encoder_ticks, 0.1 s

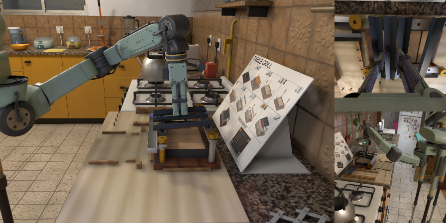R joints -40 107 68 91 -105 -106 135, 733 -82 120, 9 -2 -100, -22 -98 0, 25. Torso joints 580. Base. Camera 481 -860 401, 25 91 -34, 97 -26 1
1598,3269,2826,3088,850,836,3587,25,580,0,0,2048

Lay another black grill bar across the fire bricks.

1598,3269,2826,3087,850,837,3587,40,580,0,0,2048
